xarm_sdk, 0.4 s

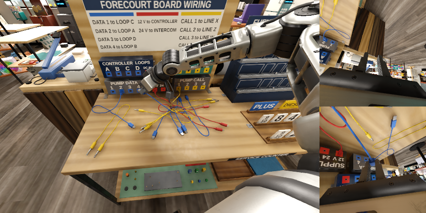R 548 -137 163, 55 35 -76, -53 85 0, 15. L 445 330 240, 64 0 -76, -1 100 0, 27. Base. Head -23 43. Camera 116 -33 470, 67 -29 -68, -39 -92 0
right.set_servo_cartesian([548.0, -137.1, 163.3, -180.0, 40.5, -147.7])
right.set_gripper_position(114)
left.set_servo_cartesian([445.4, 329.8, 240.1, -179.9, 40.2, -179.6])
left.set_gripper_position(207)
base.move(0.0, 0.0, 0.0)
head.move(-23.1, 43.0)

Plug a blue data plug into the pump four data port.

right.set_servo_cartesian([580.6, -132.9, 163.6, -180.0, 40.5, -165.9])
right.set_gripper_position(0)
left.set_servo_cartesian([445.4, 330.2, 240.0, -179.9, 40.2, -179.6])
